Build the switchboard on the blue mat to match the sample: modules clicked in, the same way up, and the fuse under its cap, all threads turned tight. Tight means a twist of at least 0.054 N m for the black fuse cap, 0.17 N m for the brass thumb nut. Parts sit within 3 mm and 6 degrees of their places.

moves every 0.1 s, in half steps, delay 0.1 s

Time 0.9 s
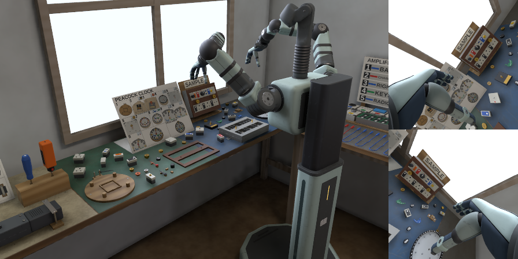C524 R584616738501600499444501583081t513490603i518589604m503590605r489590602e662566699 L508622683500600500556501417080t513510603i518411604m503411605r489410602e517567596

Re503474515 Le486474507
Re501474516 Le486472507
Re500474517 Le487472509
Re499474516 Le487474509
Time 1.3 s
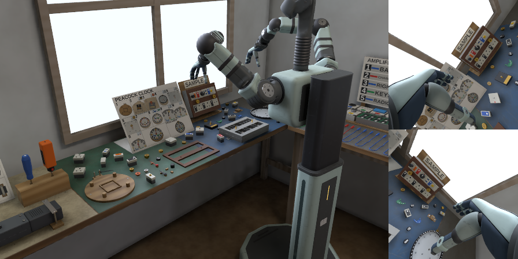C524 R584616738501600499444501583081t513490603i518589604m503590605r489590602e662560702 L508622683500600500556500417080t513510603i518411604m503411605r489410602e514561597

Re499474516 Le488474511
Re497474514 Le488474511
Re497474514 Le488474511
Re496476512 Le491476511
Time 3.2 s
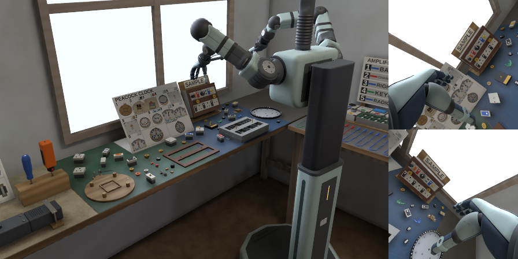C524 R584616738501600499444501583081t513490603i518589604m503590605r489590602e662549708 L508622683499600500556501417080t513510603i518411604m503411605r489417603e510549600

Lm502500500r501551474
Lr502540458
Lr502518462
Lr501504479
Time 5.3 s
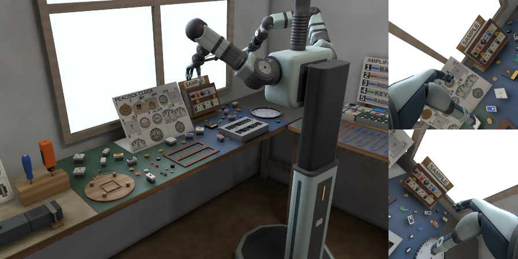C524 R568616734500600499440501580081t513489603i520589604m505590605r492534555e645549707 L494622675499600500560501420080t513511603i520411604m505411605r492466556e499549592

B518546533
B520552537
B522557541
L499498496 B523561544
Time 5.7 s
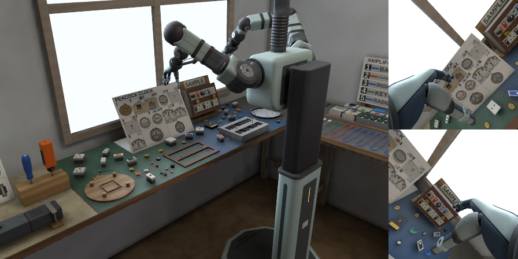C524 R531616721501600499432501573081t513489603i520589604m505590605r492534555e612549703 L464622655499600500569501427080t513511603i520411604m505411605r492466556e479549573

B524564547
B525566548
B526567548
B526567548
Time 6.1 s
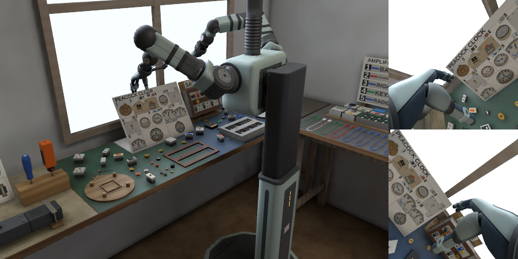C524 R486616699501600500422501563081t513489603i520589604m505590605r491534555e569548693 L429622624500600500578500438080t513511603i520411604m505411605r492466556e455549545

B525566548
B524563546
B523561544
B522557541
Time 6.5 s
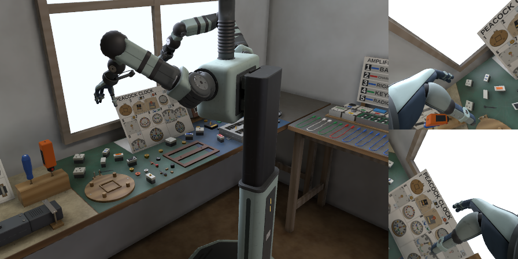C524 R445616672501600500414501552081t513489603i520589604m505590605r492534555e529548677 L399622590500600500586500449080t513511603i520411604m505411605r492466556e437549515

B520552538
B518546534
B516540529
B513533524
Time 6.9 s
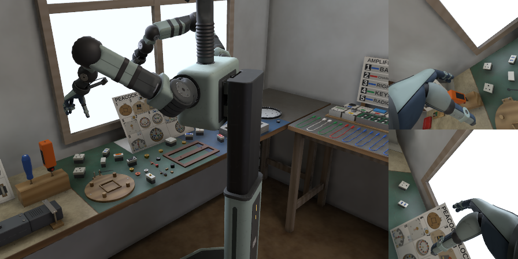C524 R418616647501600500409501542081t513489603i520589604m505590605r491534555e500548662 L380622561500600500591500458080t513511603i520411604m505411605r492466556e425549492

B510525519
B507517513
B504509506
hold
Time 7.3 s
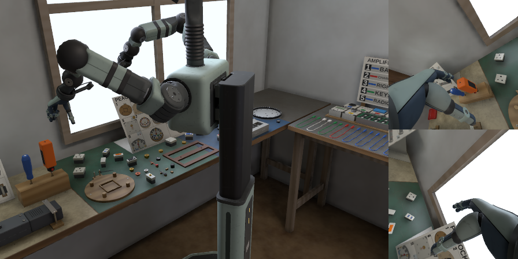C524 R408616637501600500408501539081t513489603i520589604m505590605r492534555e490549655 L374622549500600500592500462080t513511603i520411604m505411605r492466556e422549482

hold
hold
hold
hold
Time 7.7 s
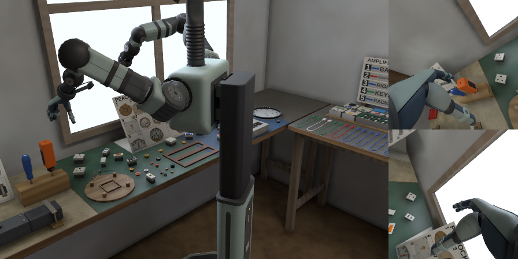C524 R409616638501600500408501539081t513489603i520589604m505590605r491534555e490549655 L375622550499600500592501462080t513511603i520411604m505411605r492466556e422549482

R493514486500498500500t500502501i500496501m500498500
R485532474500494500500t500505501i500492501m500495500
R469556456500490500500t500508501i500490501m500492500
R458578439500486500500t500510501i500495500m500490500
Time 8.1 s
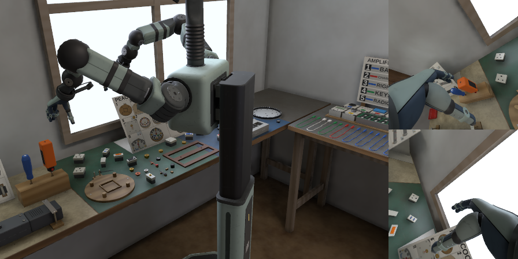C524 R405622633501600500406501535076t513494604i520581606m505585605r491534555e484551653 L374622550499600500592501462080t513511603i520411604m505411605r492466556e422549482

R450592428500484500500t500506500i500496500m500490500
R448596424499482503500t500504500i500496500m500495500
R448598421499482503500t500504500i500496500m500497500e421564460
R449598423499482503500t500509500i500497500m500496500e422572454
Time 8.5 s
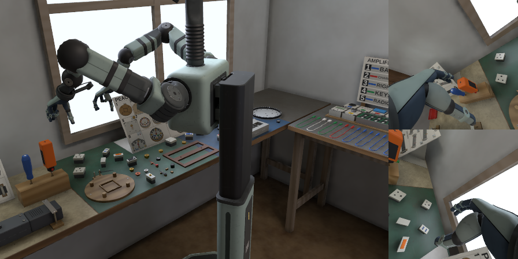C524 R393643617501600500403501523062t513502605i520576606m505576605r491534555e467561645 L374622550499600500592500462080t513511603i520411604m505411605r492466556e422549482

R448598424498482501500t500501500i501500500m500499500e428578448
R448598424500482500500t500505500i500497500m500497500
R448598424501482502500t500498500i500500499m500501500
R448596424499484503500i499500500
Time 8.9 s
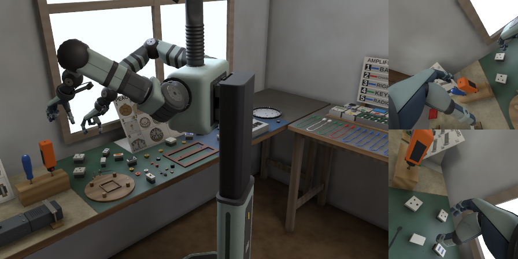C524 R381664601501600500400501510054t513507605i520573605m505573605r491534555e453577632 L374622550499600500592501462080t513511603i520411604m505411605r492466556e422549482

R451594429499484503500i500501500
R455588434498484501500
R466566451499488503500
R478540469499492503500
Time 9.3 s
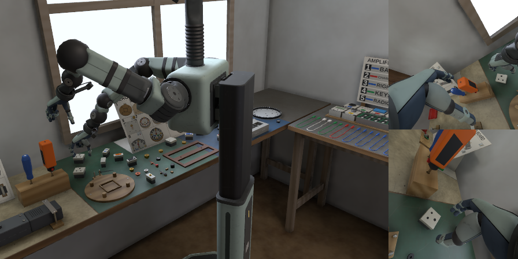C524 R371683586501600500400501499057t513505605i520574605m505575605r491534555e446594616 L374622550499600500592501462080t513511603i520411604m505411605r492466556e422549482

R489516488
R499504498
hold
hold
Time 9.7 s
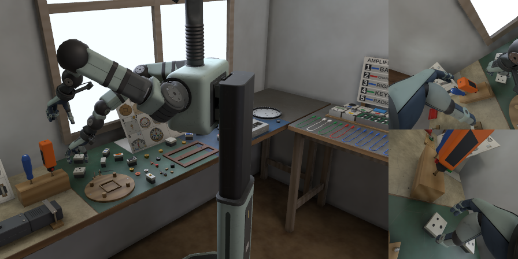C524 R370685585500600500400500497057t513504605i520574605m505575605r491534555e446597613 L374622550499600500592501462080t513511603i520411604m505411605r492466556e422549482

hold
hold
R504496502
R505496504
hold
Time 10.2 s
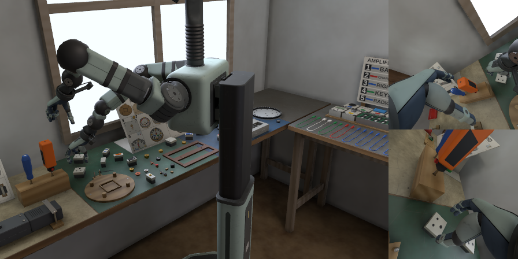C524 R370685585500600500400500497057t513504605i520574605m505575605r491534555e446596614 L374622550499600500592501462080t513511603i520411604m505411605r492466556e422549482

hold
hold
R503506498500496500500
R505514497500494500500
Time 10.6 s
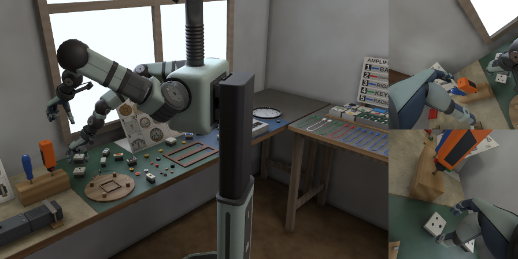C524 R370685585500600500400500496057t513504605i520574605m505575605r491534555e446597614 L374622550499600500592501462080t513511603i520411604m505411605r492466556e422549482

R504522495500494500500
R502528496500492500500
R503530498
R503528501
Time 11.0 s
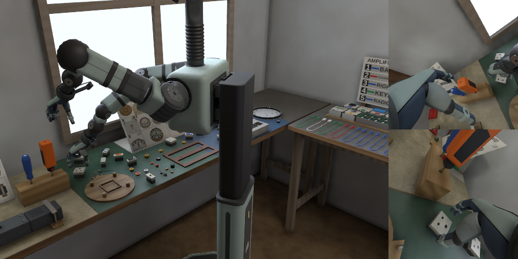C524 R370691584500600500400500491057t513504605i520574605m505575605r491534555e446601612 L374622550499600500592501462080t513511603i520411604m505411605r492466556e422549482

R503524501
R504518499
hold
R504500502
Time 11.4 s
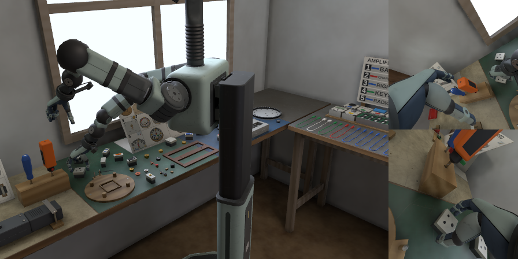C524 R370695584500600500400500491057t513504605i520574605m505575605r491534555e447605610 L374622550499600500592501462080t513511603i520411604m505411605r492466556e422549482

hold
Rt500503500i500496500m500497500
R503498501t500506500i500493500m500493500
Rt500509500i500490500m500490500
Rt500509500i500495500m500495500
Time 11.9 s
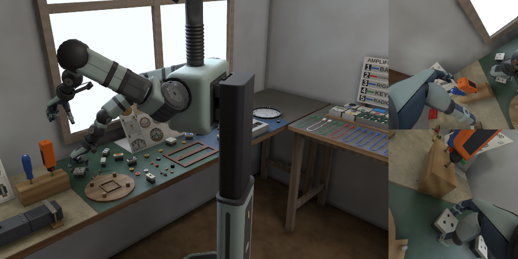C524 R370695584500600500400500491044t513511605i520567605m505567605r491534555e447605610 L374622550499600500592501462080t513511603i520411604m505411605r492466556e422549482

Rt500504500i500495500m500495500
Rt500505499m500497499
Rt501519496i499490498m500490497r500500498
Rt503532491i498485497m500485495
R504490502t503534489i498483496m500484495r500500497
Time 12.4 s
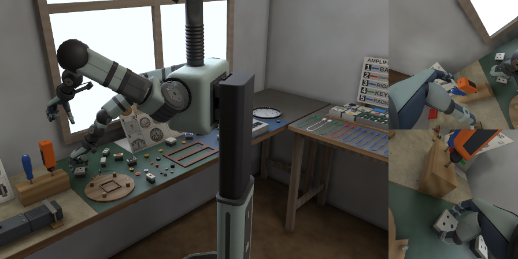C524 R370695584500600500400500491040t513513604i520565605m505565605r492534554e447605610 L374622550499600500592501462080t513511603i520411604m505411605r492466556e422549482

R503474501t503535489i498481496m499482495
R503446501r500500498
R503416501t503533490m499483495r500500498e497440524
R504410502t502529492i499484497m500486496r500500498e499436523
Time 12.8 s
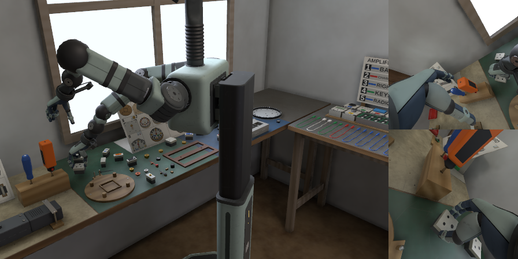C524 R370685584500600500400500491039t513513605i519564605m504564605r492534551e446597614 L374622550499600500592501462080t513511603i520411604m505411605r492466556e422549482

R504426502t501523495i500488498m500489497r500500498e500452514
R504454499502498499500t501518496i500490498m500491498r500501498
R503480501t500515498i500492499m500493499r500501498
Rt500513498i500493499m500494499r500501498
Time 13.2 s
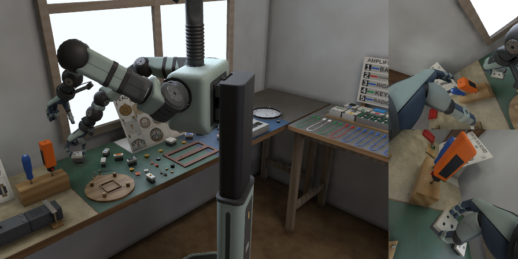C524 R370675584500600501400500491040t513512604i520564605m505565605r491535549e446589616 L374622550499600500592501462080t513511603i520411604m505411605r492466556e422549482

Rt501516498i499492499m500493499
Rt502521496i499490498m500490497r500501499
R512498506498508501500t502527493i499487497m500487496
R527496515498520501500t502528493i499486497
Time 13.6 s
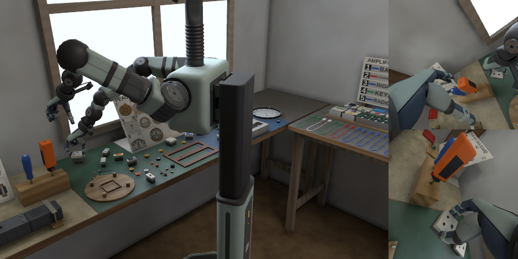C524 R370675584500600500400500493040t513512604i520564605m505565605r491536547e446588617 L374622550499600500592500462080t513511603i520411604m505411605r492466556e422549482

R552494530500542500500t502529492m500487496
R578494546500566500500
R597494557500584500500t502527493
R608496564500594500500t502525494i499487498m499488497
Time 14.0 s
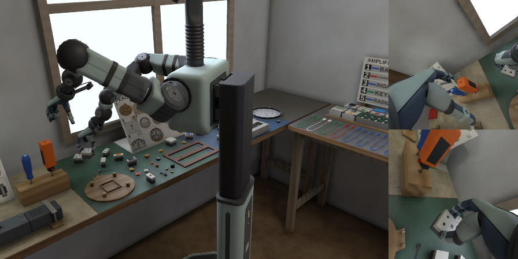C524 R385674593500600500407500536040t512512604i520564605m506565605r491536547e448585622 L374622550499600500592501462080t513511603i520411604m505411605r492466556e422549482

R611498566500594500500t502523495i499489498m499489497e498504494
R614500567502588499500t502521496i499490498m499490497e497484482
R615500569502570499500t502519497m500491498e502460489
R614498570502544499500t502518497i499491499e509442503
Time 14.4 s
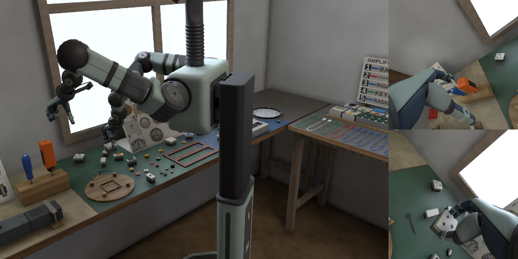C524 R408674606499600500444500583040t513512605i520564605m505565605r491536547e448582620 L374622550500600500592500462080t513511603i520411604m505411605r492466556e422549482

R615498571501524497500m500492498e515432507
R618500572t502520496m500491497e518432505
R615500569t501524495i499488498m499489497e519456516
R610500565500502500500t502525494i499487497e518480536
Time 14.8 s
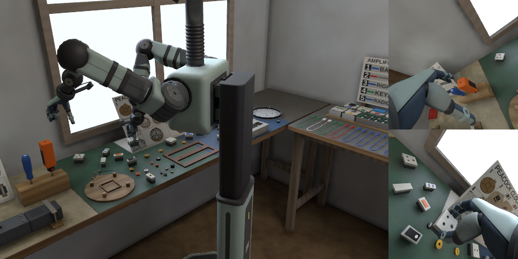C524 R432674621500600500453500588040t513512604i520564606m505565605r491536547e451569623 L374622550499600500592500462080t513511603i520411604m505411605r492466556e422549482

R590500552t502527493i499486497m499487496
R562500537
R536500521
R517500507t502526494m500488497
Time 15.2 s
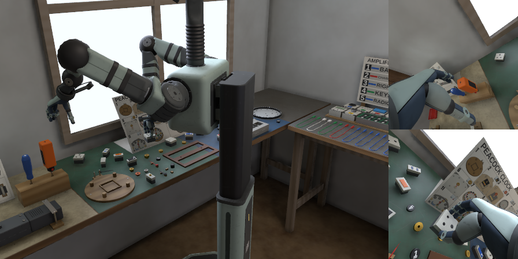C524 R446674630499600500454500589040t513512604i520564605m505564605r491536547e454569629 L374622550499600500592501462080t513511603i520411604m505411605r492466556e422549482

R506498501t501524495i498488498m500489497
Rt501523495
Rt501521496i499490498m500491498
Rt501519496
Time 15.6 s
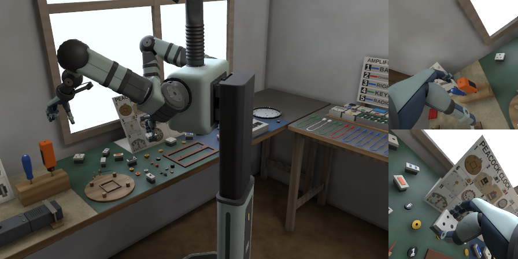C524 R446674630500600500454500589040t513512604i520564605m505565605r491536547e454569629 L374622550499600500592500462080t513511603i520411604m505411605r492466556e422549482

R503500501t501519497
Rm500491498
R502500499t501521496m500490497
R502500499t502524495i499489498m500489497
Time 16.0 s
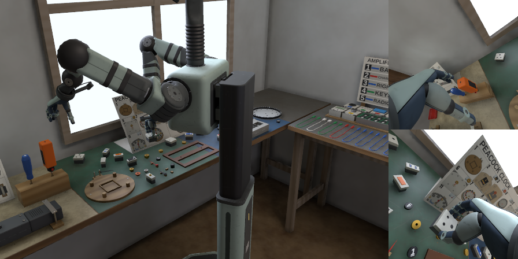C524 R446674630500600500454500589040t513512605i520564605m506564605r491536547e454569628 L374622550499600500592501462080t513511603i520411604m505411605r492466556e422549482

Rt502525494i499488498
Rt502526494i499487498m499488497
hold
B499497495
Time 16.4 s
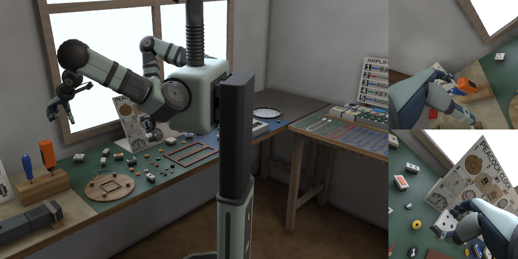C524 R446674630500600500454500589040t513512605i520564606m505565605r491536547e453569628 L374622550499600500592501462080t513511603i520411604m505411605r492466556e422549482

Rt502524495i498488498m500489497 B497493487
Rt502523495 B496488477
Rt501522495i499489497m500490497 B494484467
Rt501521496i499489498 B492479457
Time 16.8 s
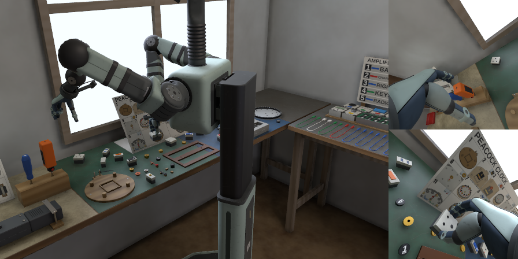C524 R455674637500600500459500591040t513512605i520564605m505564605r491536547e462569636 L378622562500600500590501456080t513511603i520411604m505411605r492466556e421549492

B490474449
Rt502524495 B488471442
B486468435
B485465429
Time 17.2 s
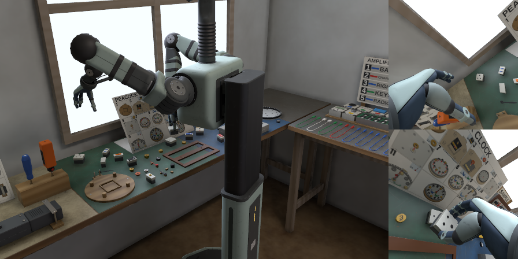C524 R480674655500600500475500597040t513512605i520564605m506565605r491536547e487569652 L392622594500600500581500442080t513511603i520411604m505411605r492466556e423549517

B485462425
B484461421
B483460419
B482459418
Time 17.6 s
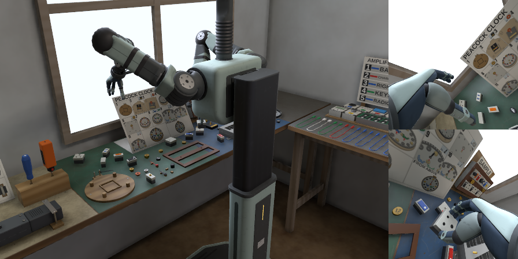C524 R519674672500600500498500600040t513512605i520564605m506565605r491536547e525569668 L419622633500600500566500424080t513511603i520411604m505411605r492466556e431549551

B482459418
B483460419
B483462421
B484463425
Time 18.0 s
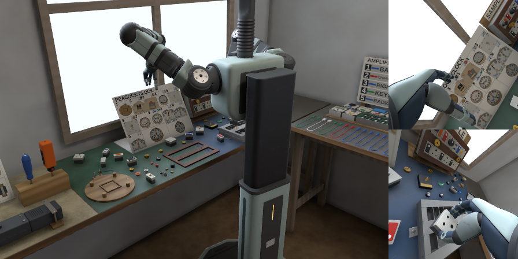C524 R569674680500600500525500597040t513512605i520564605m506565605r491536547e568569674 L462622669499600500543500410080t513511603i520411604m505411605r492466556e449549583

B485465430
B487468436
B489472442
B490475450
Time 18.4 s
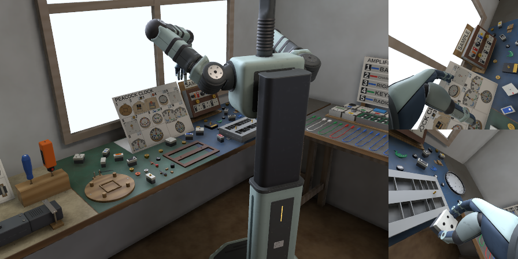C524 R600674678499600500541500591040t513512605i520564605m506565605r491536547e603569671 L493622685499600500528500404080t513511603i520411604m505411605r492466556e468549605

B492479459
B494484468
B496488476
B497493486
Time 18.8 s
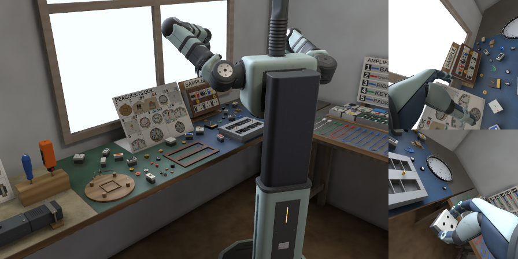C524 R618674674499600500550500587040t513512605i520564605m506565605r491536547e621569667 L512622692499600500518501402080t513511603i520411604m505411605r492466556e480549616

hold
hold
hold
hold
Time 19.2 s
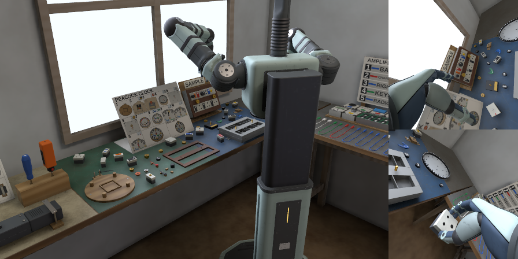C524 R619674674500600500551500586040t513512605i520564605m506565605r491536547e622569667 L513622692500600500517500401080t513511603i520411604m505411605r492466556e481549616

hold
hold
L489506488500494500500t500497501i500505501m500503500
L471514476500488500500t500494501i500509501m500506500
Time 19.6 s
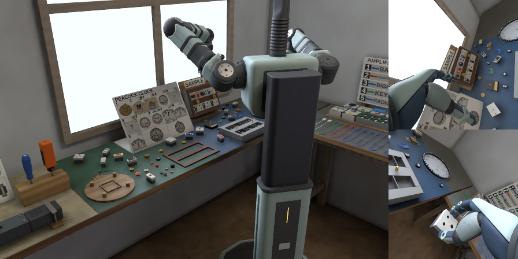C524 R619674674500600500551500586040t513512605i520564605m506565605r491536547e622569667 L512623691500600500520500402080t513509604i520414605m505412605r492466556e480549616

L444526458500480500500t500491501i500511501m500509500
L423538441500470500500t500490500i500511500m500510500
L409544432500464500500t500490500i500510500m500511500
L404544428500462500500t500489500i500511500m500511500
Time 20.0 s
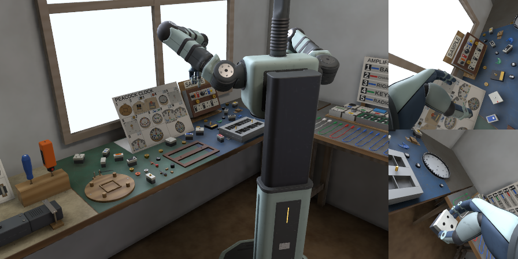C524 R619674674500600500551500586040t513512605i520564605m506565605r491536547e622569667 L497630681500600501537500407060t513498604i520427605m505423605r492466556e472554607

L403544426500462500500t500489500i500510500m500511500e450550445
L403546426498462501500t500489500i500504500m500510500
L402546429498462501500t500496500i500503500m500505500
L402544429501462502500t500497500m500504500
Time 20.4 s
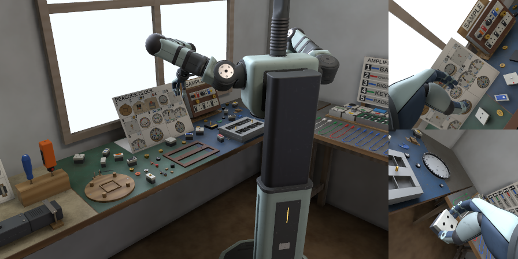C524 R619674674500600500551500586040t513512605i520564605m506565605r491536547e622569667 L476640666500600500562500421039t513487605i520435606m505435605r492466556e462565594

L404542428501462502500t500497500i500503500
L408542430498464501500t501486497i500508498m500507498r500500498
L432530447498472501500t500499500i501500500m500501500r500500499
L458518468499482503500i500498500m500499500r500500501
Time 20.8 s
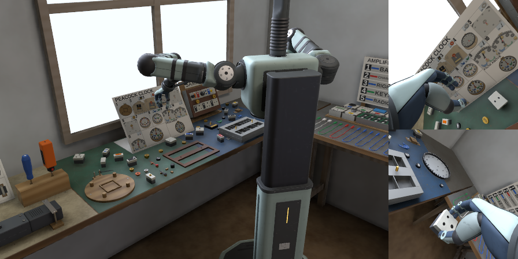C524 R619674673500600500551500586040t513512605i520564605m506565605r491536547e622569667 L457649652501600500579500439026t513479603i520441605m505440604r492466555e456582579

L472512478499488503500m500497501r500500501
L476510480500490500500
L475510478500490500500
L472512478500488500500e501534484
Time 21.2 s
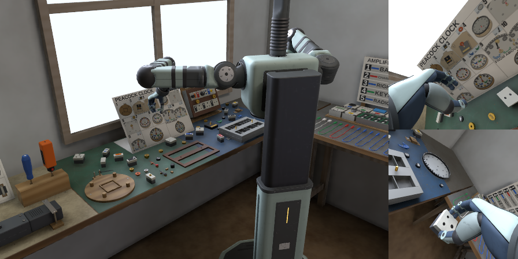C524 R619674674500600500551500586040t513512605i520564605m506565605r491536547e622569667 L451652648500600500584500446034t513484605i520437605m505437605r492466556e456592575

L466516472500486500500e504532481
L441526453501476502500e505526462
L416538434499468503500e509528445
L395544422499460503500e512522448
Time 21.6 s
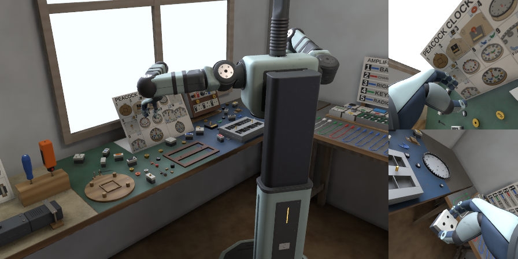C524 R619674674500600500551500586040t513512605i520564605m506565605r491536547e622569667 L440658640500600500591500459035t513484605i520437605m505437605r492466556e457599567

L394544420501458502500e513518455
L400544426501462502500
L404544428500462500500
L407548428498462501500
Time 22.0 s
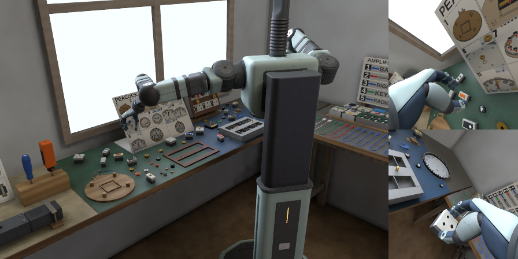C524 R619674673500600500551500586040t513512605i520564605m506565605r491536547e622569667 L417668623501600500599499488035t513484605i520437605m505437605r492466556e460603559

L410552433499464503500
L416560439501468502500
L426560446501472502500
L449546462501480502500
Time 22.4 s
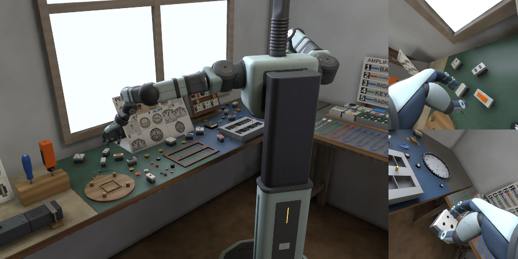C524 R619674673500600500551500586040t513512605i520564605m506565605r491536547e622569667 L399681610501600500599499512035t513484605i520437605m505437605r492466556e458601563

L470528477499488503500
L488512489
hold
hold
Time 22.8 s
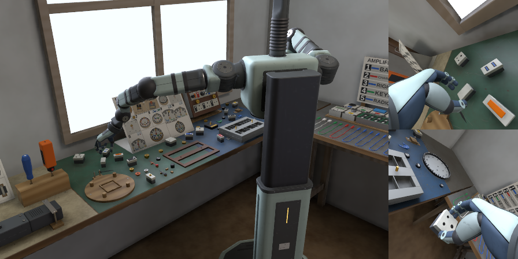C524 R619674674500600500551500586040t513512605i520564605m506565605r491536547e622569667 L395685608500600500598500518035t513484605i520437605m505437605r492466556e457599568

hold
hold
hold
L505494497
L507494495
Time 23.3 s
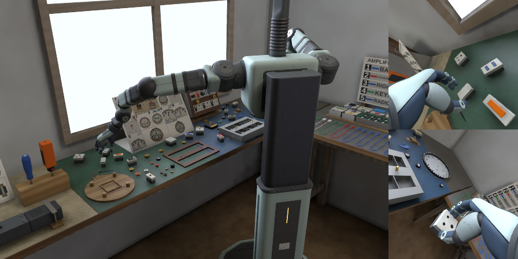C524 R619674674500600500551500586040t513512605i520564605m506565605r491536547e622569667 L395685608500600500598500518035t513484605i520437605m505437605r492466556e457599568

hold
hold
L503496498
hold
L501500497500498500500
